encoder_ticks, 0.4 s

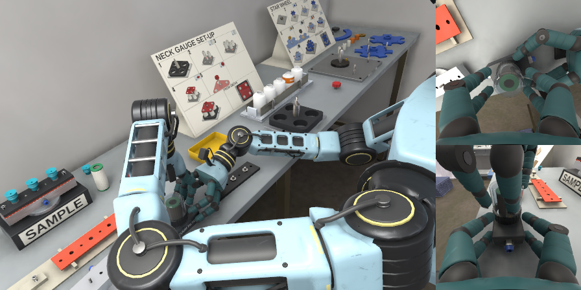R joints 40 0 -43 70 -96 57 -153, 506 175 37, 1 94 -34, 100 -1 0, 42, tips 19 -29 131, 19 29 131, -19 33 131, -19 -33 132. L joints 79 45 -72 94 -97 101 -63, 507 213 87, 0 0 -100, -35 -94 0, 53, tips 19 35 131, 19 -35 130, -19 -34 131, -19 34 131. Torso joints 646. Base. Camera 28 540 608, 58 -60 -56, -76 -65 -9
2499,2053,1562,2844,960,2697,309,42,19,-29,131,19,29,131,-19,33,131,-19,-33,132,2952,2565,1231,3123,946,3199,1331,53,19,35,131,19,-35,130,-19,-34,131,-19,34,131,646,0,0,2048

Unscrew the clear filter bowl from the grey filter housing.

2500,2052,1562,2842,961,2698,309,42,19,-29,131,19,29,131,-19,-9,115,-19,9,115,2958,2565,1222,3121,950,3193,958,30,19,24,131,19,-24,131,-19,-23,131,-19,24,131,646,0,0,2048
